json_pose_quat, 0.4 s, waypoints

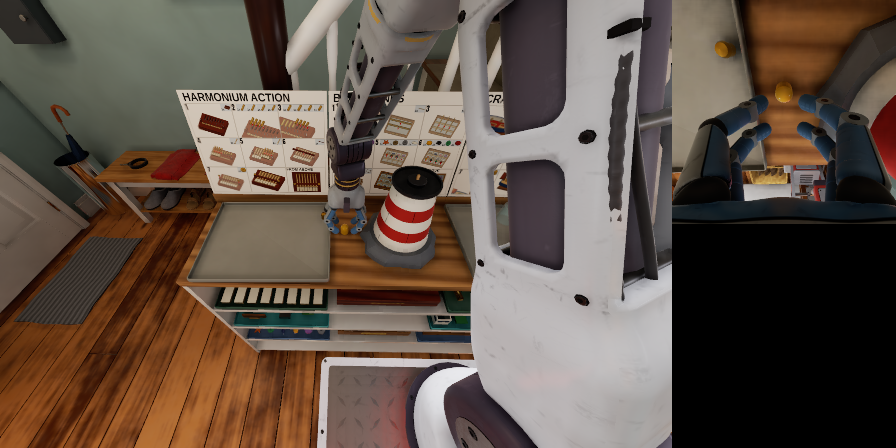R 720 173 56, -1 0 -100, 0 -100 0, 33, tips 19 -24 147, 18 24 147, -18 24 147, -18 -24 146. Base. Camera 292 191 552, 66 1 -76, 2 -100 0
{"arm": {"position": [0.720, 0.173, 0.056], "rotation": [0.000, -1.000, 0.001, 0.003], "gripper": 0.033, "thumb": [0.019, -0.024, 0.147], "index": [0.018, 0.024, 0.147], "middle": [-0.018, 0.024, 0.147], "ring": [-0.018, -0.024, 0.146]}, "base": [0.000, 0.000, 0.000]}

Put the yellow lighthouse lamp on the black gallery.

{"arm": {"position": [0.722, 0.174, 0.038], "ring": [-0.018, -0.024, 0.147]}}
